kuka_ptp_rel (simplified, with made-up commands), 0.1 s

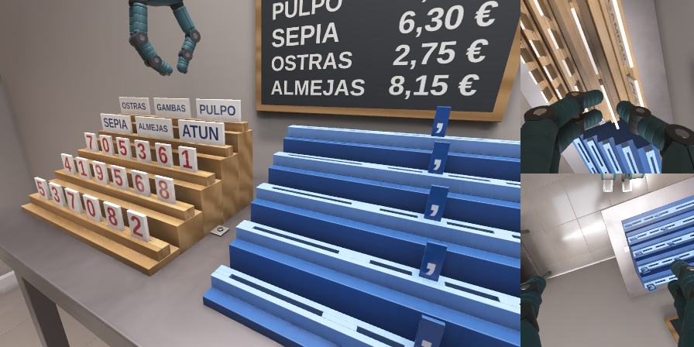R joints 123 53 -66 80 118 -115 -27, 422 -121 417, 0 0 -100, 0 100 0, 126, tips 0 -75 146, 12 74 147, -12 74 147. L joints 124 107 -105 99 -74 90 8, 393 496 259, 13 1 -99, 99 -11 13, 14, tips 0 18 145, 12 -12 146, -12 -12 146. Torso joints 482. Base. Head 45 19. Camera 174 66 220, 67 67 -32, 71 -71 0

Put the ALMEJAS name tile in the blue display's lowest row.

R: PTP_REL {A1 -0.02, A2 -0.01, A3 -0.01, A4 -0.05, A5 -0.02, A6 0.00, A7 -0.05}
L: PTP_REL {A1 -1.42, A2 0.84, A3 -0.58, A4 -0.95, A5 -0.42, A6 -1.27, A7 2.15}
L: GRIP(3.2)
L: SET_thumb({thumb_x 0.0, thumb_y -10.6, thumb_z -4.8})
L: SET_index({index_x 0.0, index_y 7.5, index_z -3.6})
L: SET_middle({middle_x 0.0, middle_y 7.5, middle_z -3.6})
